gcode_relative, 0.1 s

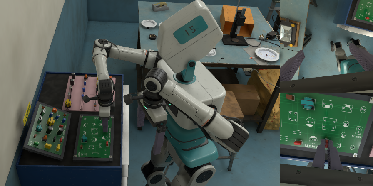R 406 -87 36, 0 0 -100, -38 -93 0, 8. L 364 259 321, 0 0 -100, 0 -100 0, 128. Base. Camera 763 949 1202, -34 -68 -65, -91 40 7

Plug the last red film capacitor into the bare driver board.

T1 G91 G1 X-0.1 Y0.1 Z-3.3 A0.0 B0.0 C0.0 S0.0
